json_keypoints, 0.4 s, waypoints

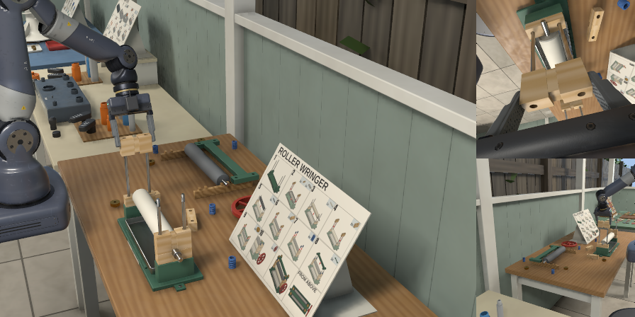R 367 -36 255, -1 -45 -89, 100 -1 -1, 86. Base. Camera -2 -1599 898, 36 84 -41, 92 -40 -1
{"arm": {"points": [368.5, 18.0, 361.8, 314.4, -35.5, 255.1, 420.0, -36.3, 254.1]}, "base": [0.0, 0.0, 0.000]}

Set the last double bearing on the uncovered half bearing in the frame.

{"arm": {"points": [367.7, 18.1, 305.4, 318.7, -35.4, 198.6, 414.4, -36.1, 197.8]}, "base": [0.2, -0.1, 0.000]}
